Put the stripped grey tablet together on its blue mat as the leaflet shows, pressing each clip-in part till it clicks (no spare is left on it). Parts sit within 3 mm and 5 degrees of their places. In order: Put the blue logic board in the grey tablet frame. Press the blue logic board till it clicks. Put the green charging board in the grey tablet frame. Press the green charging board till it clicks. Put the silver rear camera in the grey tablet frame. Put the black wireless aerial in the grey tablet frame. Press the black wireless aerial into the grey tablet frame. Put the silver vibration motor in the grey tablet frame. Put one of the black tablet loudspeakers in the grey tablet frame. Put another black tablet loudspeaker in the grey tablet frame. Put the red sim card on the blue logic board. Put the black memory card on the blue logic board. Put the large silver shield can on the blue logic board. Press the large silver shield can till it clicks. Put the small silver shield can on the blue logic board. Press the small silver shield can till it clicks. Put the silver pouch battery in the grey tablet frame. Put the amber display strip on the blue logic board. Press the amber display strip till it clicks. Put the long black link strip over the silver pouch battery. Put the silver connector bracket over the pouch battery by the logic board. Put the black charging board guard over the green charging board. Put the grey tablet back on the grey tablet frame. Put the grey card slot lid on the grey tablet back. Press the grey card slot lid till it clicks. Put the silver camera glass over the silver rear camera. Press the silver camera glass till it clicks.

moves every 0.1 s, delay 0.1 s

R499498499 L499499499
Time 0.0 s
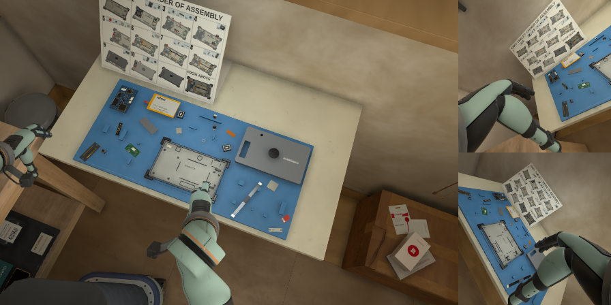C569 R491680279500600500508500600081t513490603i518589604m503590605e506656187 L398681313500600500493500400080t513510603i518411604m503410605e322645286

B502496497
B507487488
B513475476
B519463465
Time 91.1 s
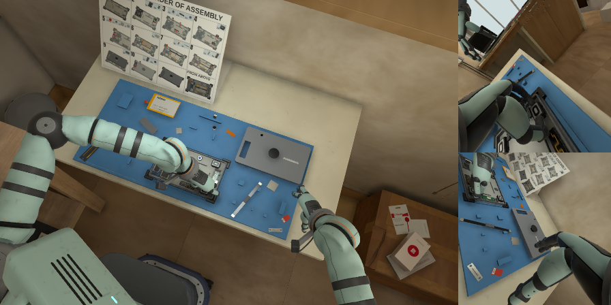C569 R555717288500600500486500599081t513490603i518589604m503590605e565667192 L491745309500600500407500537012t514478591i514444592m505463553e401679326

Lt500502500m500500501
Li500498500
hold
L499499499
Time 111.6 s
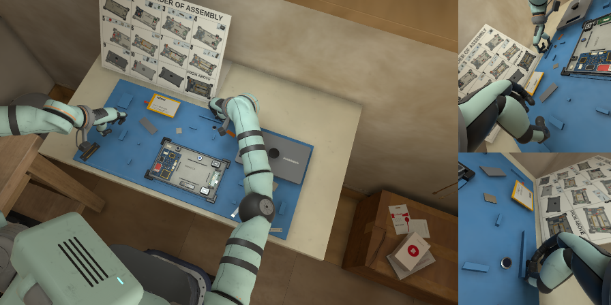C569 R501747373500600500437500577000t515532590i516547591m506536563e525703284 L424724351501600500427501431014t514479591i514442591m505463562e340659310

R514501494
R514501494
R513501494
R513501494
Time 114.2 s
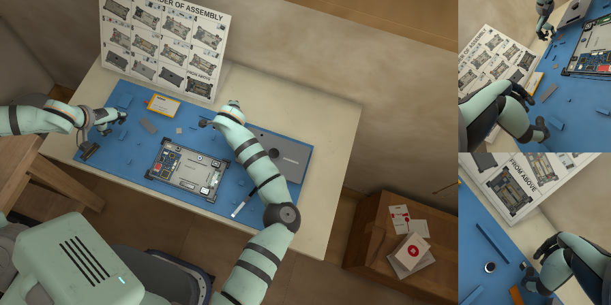C569 R511742368500600500531500595009t515524591i514555592m506536563e538698278 L424724351501600500427501431014t514479591i514442591m505463562e340659310

R500500498500508500500
hold
hold
hold
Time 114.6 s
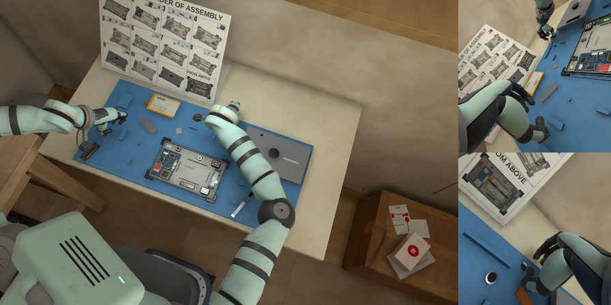C569 R511743368500600500545500589009t515524591i514555592m506536563e536697280 L424724351501600500427501431014t514479591i514442591m505463562e340659310

hold
hold
R501499499
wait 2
R498505500
R496510501
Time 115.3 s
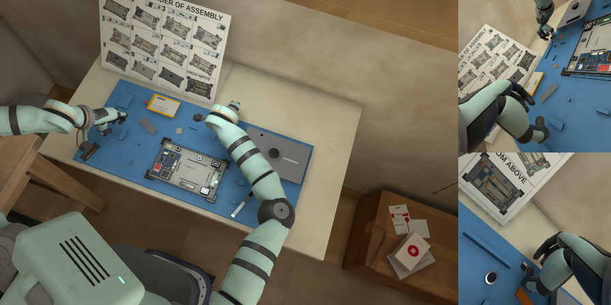C569 R511743368500600500545500589009t515524591i514555592m506536563e535698280 L424724351501600500427501431014t514479591i514442591m505463562e340659310

R497509500
R499506499
R501503498
hold
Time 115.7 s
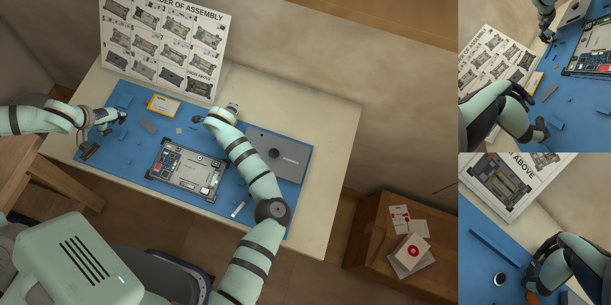C569 R510747369500600500545500589009t515524591i515554591m506536563e534700281 L424724351501600500427501431014t514479591i514442591m505463562e340659310

hold
Rt500503500i500497500
Rt500505500i501495500
hold
Ri500496501
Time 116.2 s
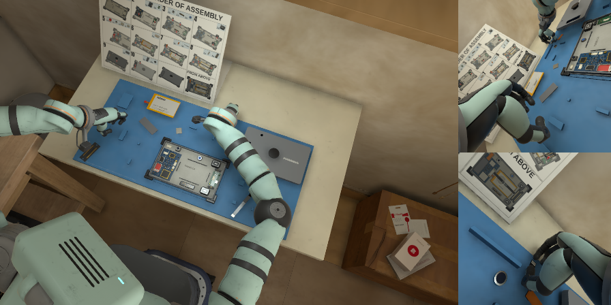C569 R510747368500600500545500589004t515527590i515551591m506536563e534700281 L424724351501600500427501431014t514479591i514442591m505463562e340659310

Rt500499499i500499499
Rt501503497i501495497m500500498
Rt501508495i502492495m500500497
R500500498t501509496i502491496
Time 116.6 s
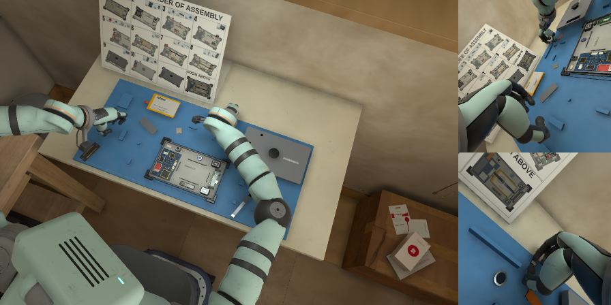C569 R510747369500600500545500589004t515527590i515551590m506536562e534700281 L424725351501600500427501431014t514479591i514442591m505463562e340660310

Rt501510496m500500497
R500497498m500500497
R500494499i501490496
R500491499t501510495m500500497
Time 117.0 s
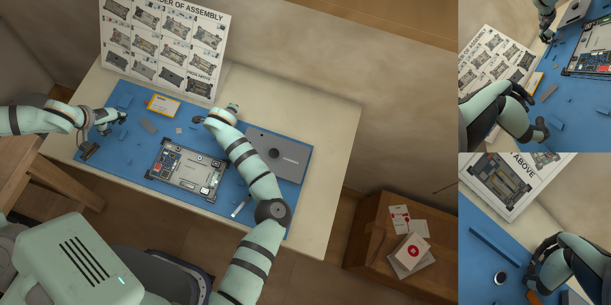C569 R510747368500600500545500589004t515527590i517550591m506537558e534699281 L424724351501600500427501431014t514479591i514442591m505463562e340660310

R500490498
R501493498
Rt501511495i500490494m500500498
hold
